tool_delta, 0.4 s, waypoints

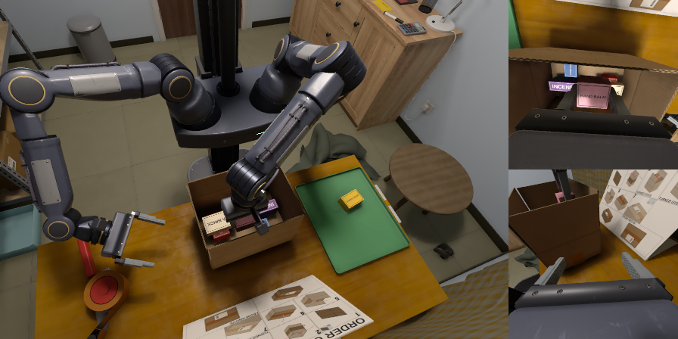R -223 763 221, 90 42 -7, -7 0 -100, 108. L 19 721 282, 0 100 0, -93 0 -36, 55. Base. Camera 918, 6 85 52, 100 -7 0

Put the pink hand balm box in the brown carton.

R500500500 L500500601500500500498 B500500500
